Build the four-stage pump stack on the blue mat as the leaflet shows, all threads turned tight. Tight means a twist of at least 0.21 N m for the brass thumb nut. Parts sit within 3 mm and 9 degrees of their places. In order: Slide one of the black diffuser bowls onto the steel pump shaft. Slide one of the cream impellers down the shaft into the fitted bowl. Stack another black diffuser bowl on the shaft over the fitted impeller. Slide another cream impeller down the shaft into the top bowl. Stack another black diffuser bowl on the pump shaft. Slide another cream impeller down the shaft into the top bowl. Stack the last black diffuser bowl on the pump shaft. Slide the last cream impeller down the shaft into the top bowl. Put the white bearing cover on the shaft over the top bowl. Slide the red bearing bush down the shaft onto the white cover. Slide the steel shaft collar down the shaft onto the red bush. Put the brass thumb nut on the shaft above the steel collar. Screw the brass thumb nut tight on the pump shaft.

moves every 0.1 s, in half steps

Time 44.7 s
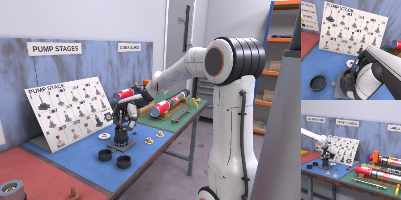C517 R470598450474593473427499569010t524544654i525589657m509562600r486557588l469556579e548508355

R504492500t500496500i500505499m500500503r500500503l501500502
R506482500t499490500i499512499m500500502r500500503l500500502
R518466503501498498500t497486506i497515505m500501502l500500502
R536452507501494498500t495485515i497516517l500500502
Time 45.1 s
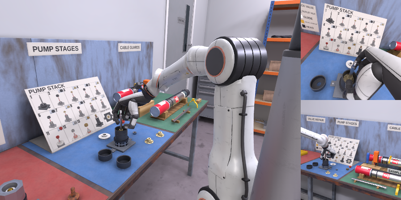C517 R472594450474593473427499568025t523535656i523601657m509562604r486557593l469556583e549508354

R552446505500486500500t496489516i498507514m500500501
R565446499500476500500t499494511l501499501
R566456487498472499500t500496505i500501503
R556472469498472499500t499499501i500502502
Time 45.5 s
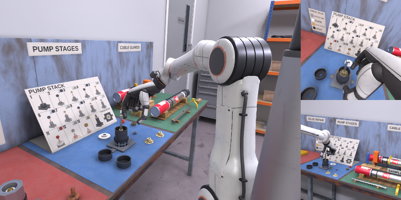C517 R483584450477593472419498559040t520523672i521608672m509562605r486557594l470556584e551508354

R544488453498470499500t501500500
R532500435496466498500
R517512429497464497500t502502499
R505522426497464497500t501499500
